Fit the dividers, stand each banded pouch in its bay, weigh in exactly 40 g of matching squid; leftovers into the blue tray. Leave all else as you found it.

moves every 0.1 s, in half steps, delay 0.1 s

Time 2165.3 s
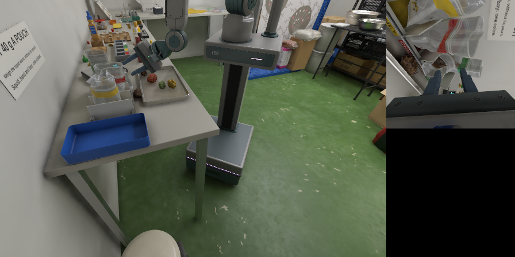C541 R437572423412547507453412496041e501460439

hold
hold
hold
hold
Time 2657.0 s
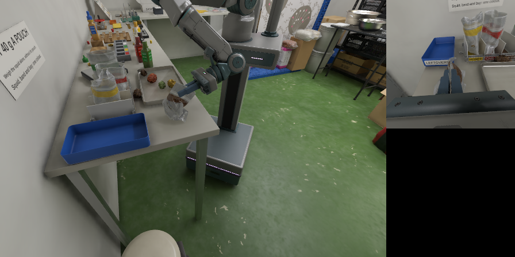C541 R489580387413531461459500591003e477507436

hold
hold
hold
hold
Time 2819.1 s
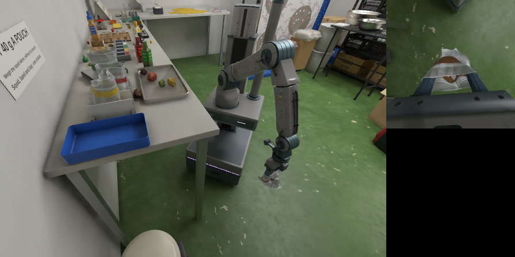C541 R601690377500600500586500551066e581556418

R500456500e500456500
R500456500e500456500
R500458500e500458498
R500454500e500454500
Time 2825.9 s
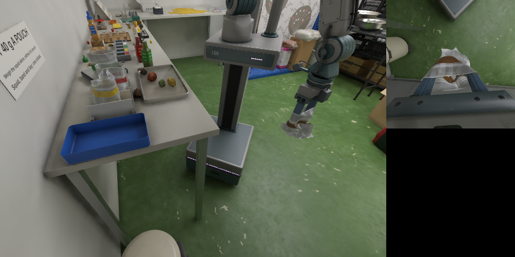C541 R601598377500600500586500551066e581464417

hold
hold
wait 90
R495488503500502500500
R491474503500504500500
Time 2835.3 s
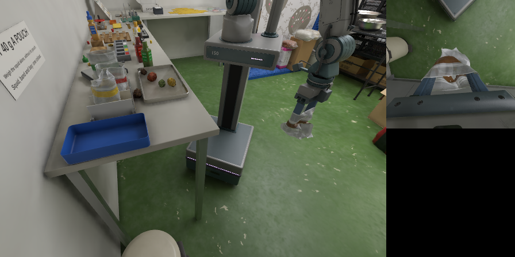C541 R601598377500600500586500551066e581464417

R486460506500506500500
R481452507500506500500
R479442508500508500500
R476432510500508500500
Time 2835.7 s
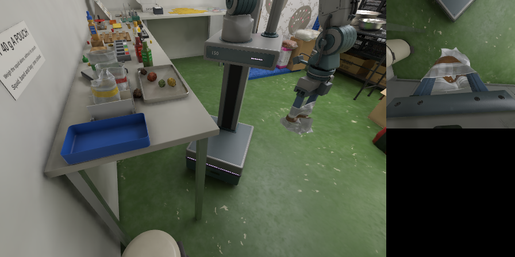C541 R598591378500600500588500548066e578458421

R474422511500510500500
R467414513502512501500
R462404516502514501500
R457400518500516500500
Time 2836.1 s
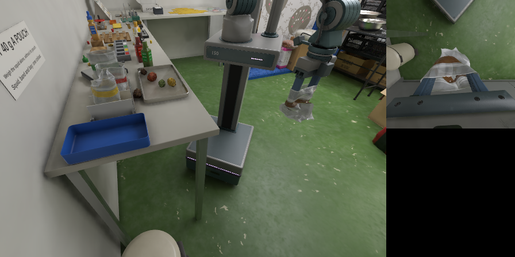C541 R593576380500600500591500541066e573448430

R448408522500518500500
R438422525500518500500
R438444525502520501500
R443462525502520501500
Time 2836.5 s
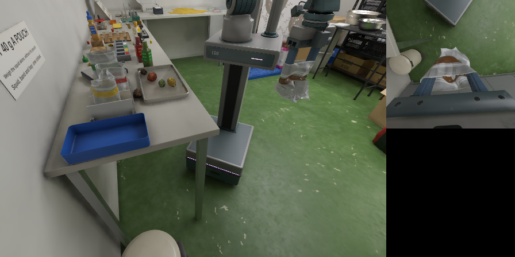C541 R583558384500600500595500530066e565437445

R443476525502520501500
R438482525499520502500
R436484527499522502500
R436484527500522500500
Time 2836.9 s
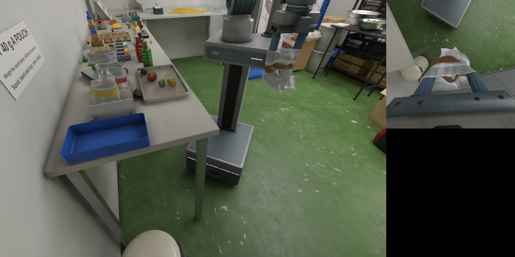C541 R570551390500600500599500516066e561433453

R435486529500520500500
R435486529500520500500
R435486529502520501500
R433484528502522501500
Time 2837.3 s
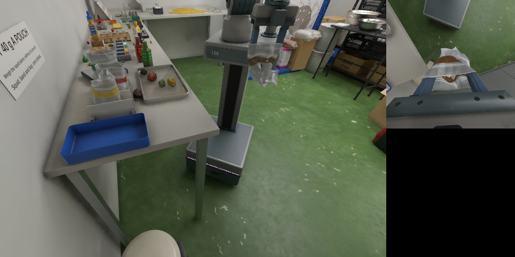C541 R557549395500600500600500501066e557430460

R434486526500522500500
R435484529500520500500
R435486529500520500500
R436484527500520500500
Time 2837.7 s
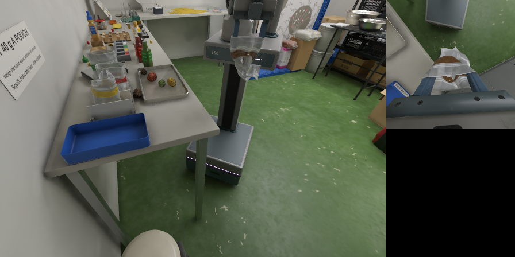C541 R544546401500600500599500486066e554428466

R435486529499522502500
R435486529501522502500
R433490528502520501500
R434490526500520500500
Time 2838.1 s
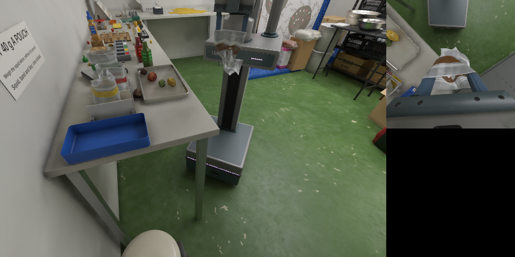C541 R531543407500600500596500471066e552427471

R436492527500520500500
R438494527500522500500
R441498524500522500500
R443498523500520500500
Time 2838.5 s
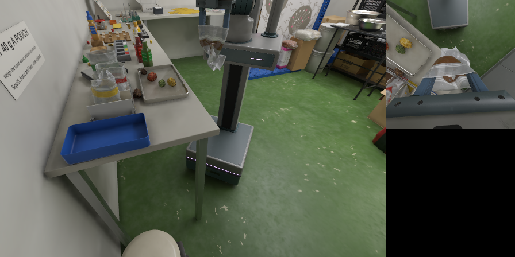C541 R518541412500600500591500458066e549427472

R445498523501520502500
R445500523501520502500
R445502523500520500500
R443502523500522500500
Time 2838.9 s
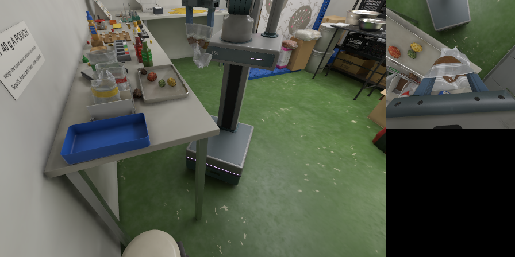C541 R508541416500600500585500447066e547427472

R443504523500522500500
R445504523500520500500
R445504523500520500500
R445504523500520500500
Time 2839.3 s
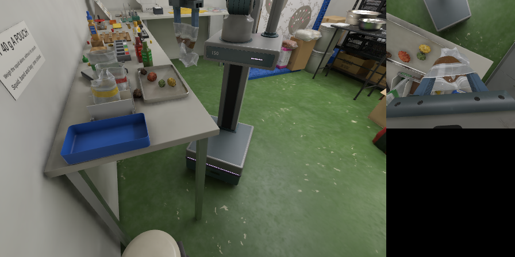C541 R495542421500600500574500433066e544428469

R445506523500522500500
R443506523499522502500
R445504523499520502500
R445504523500520500500
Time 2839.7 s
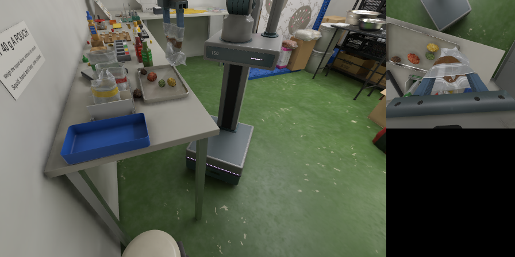C541 R484543426500600500563500423066e540429466

R445504523500520500500e479512473
R443504523502520501500e477512472
R446504521502522501500
R446504521500522500500
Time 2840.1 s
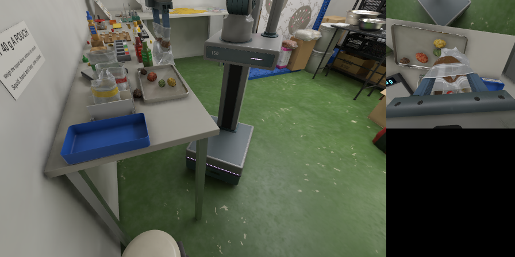C541 R473543430500600500552500415066e535432461

R450504521500520500500
R454504520500516500500
R464504516499514502500
R471502512499510502500
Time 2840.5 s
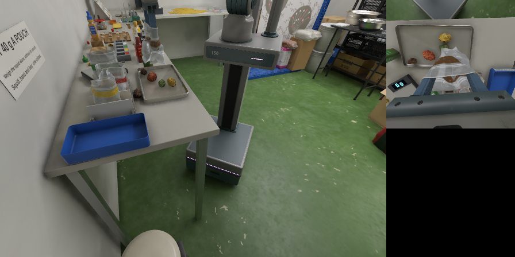C541 R463544435501600500539500408066e529434458

R484500506
R496500501500502500500
R500500500
hold
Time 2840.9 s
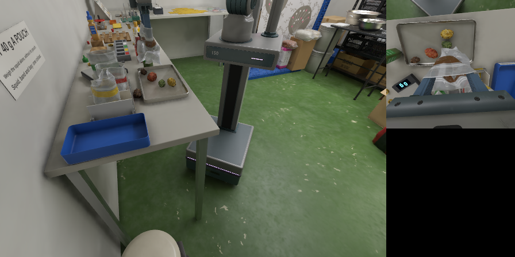C541 R459545436500600500535500406066e527435457

hold
hold
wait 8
Re506504485
R501500498e514510469
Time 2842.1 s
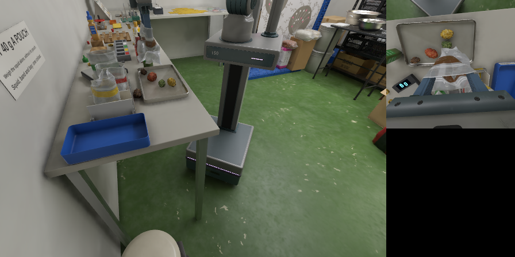C541 R459545436500600500535500406066e527435457

Re519514456
Re521516452
Re522518448
Re520522446
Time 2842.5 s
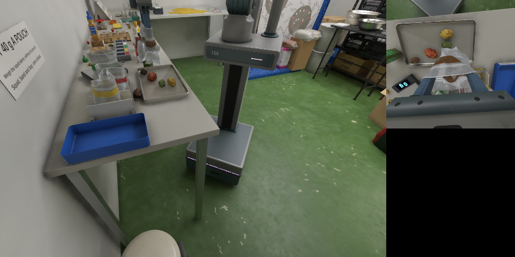C541 R459545436500600500535500406066e531438449

Re522528442
Re521532437
R502502501e521538435
Re520544433
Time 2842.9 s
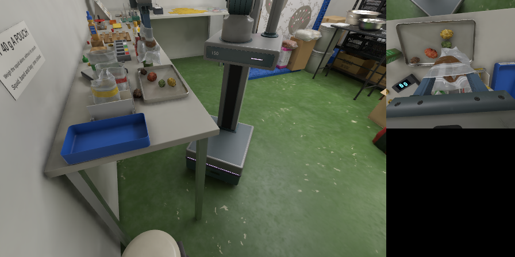C541 R458545436500600500535500406066e535443438

Re518552432
R501500498e513540450
Re505522476
hold
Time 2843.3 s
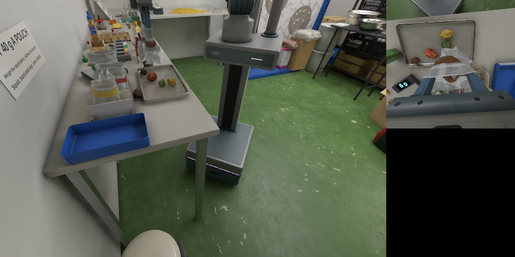C541 R459545436500600500534500406066e539452425

hold
hold
hold
hold
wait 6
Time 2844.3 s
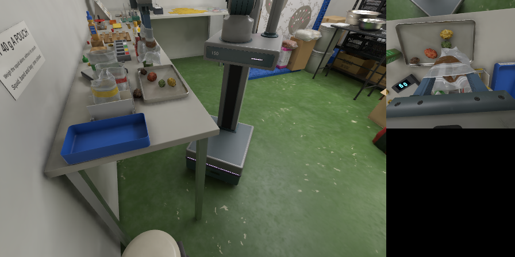C541 R459545436500600500534500406066e539452425

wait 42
R496498499500484500500
R494498498500468500500
R492498498500458500500
R490498497500458500500
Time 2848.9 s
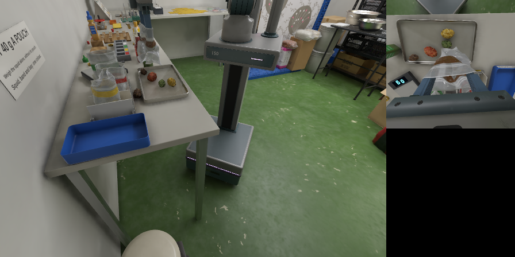C541 R458545436500600500544500410066e538451426

R490498497500460500500e489492509
R490498497500460500500e489494509
R493498496500460500500e490492512
R492498498500460500500e489492516
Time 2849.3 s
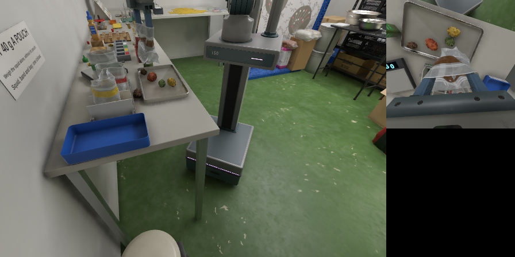C541 R456544435500600500568500427066e536449429

R492498498500460500500e490492514
R492498498500460500500
R492498498500460500500
R492498498500460500500
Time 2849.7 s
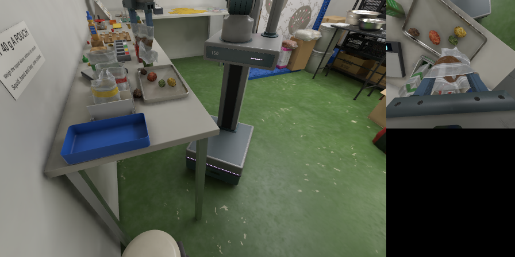C541 R455544435500600500586500449066e534448432

R490498497500460500500
R490498497500460500500
R492498498500460500500
R492498498500462500500e491498508
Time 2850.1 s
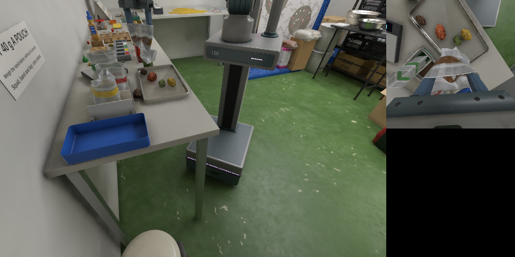C541 R453544434500600500597500475066e531446435

R493498496500460500500e492498506
R492498498500460500500
R490498497500460500500
R490498497500460500500
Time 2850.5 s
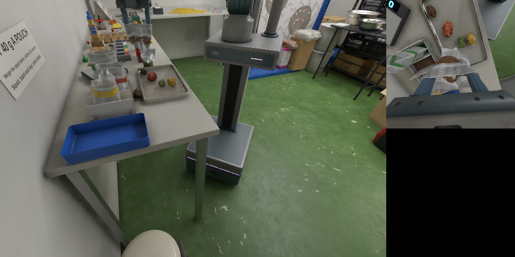C541 R451544433500600500600500504066e530445437

R492500498500460500500
R492500498500464500500
R494498498500476500500
R499498498
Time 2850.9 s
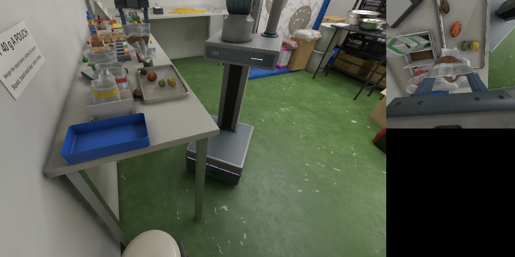C541 R450543433500600500595500531066e527444440

hold
hold
hold
hold
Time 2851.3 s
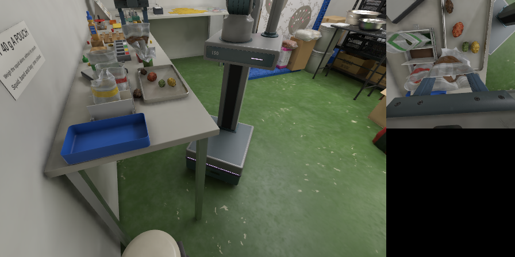C541 R449543433500600500594500535066e527444440

hold
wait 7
Re503506490
Re510516472
Re516526455
